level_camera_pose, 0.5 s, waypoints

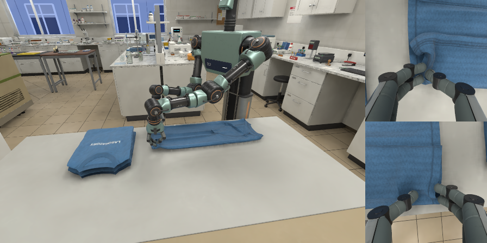R -183 590 1015, -4 94 -33, -99 -9 -12, 29, tips 0 -22 145, 12 21 146, -12 28 147. L -148 572 800, -3 98 19, 99 1 14, 0, tips 0 7 143, 12 -8 145, -12 -10 145. Base. Camera 1412, -1 48 88, 100 1 0
R454647504496594467401491488029t500500500i500500500m500500500 L463643450497598519599501514000t500500500i500500500m500500500 B500500500

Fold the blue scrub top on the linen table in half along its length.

R455646504495594465401490489030 L462647450494599515599504514000t500483491i500513494m500514494
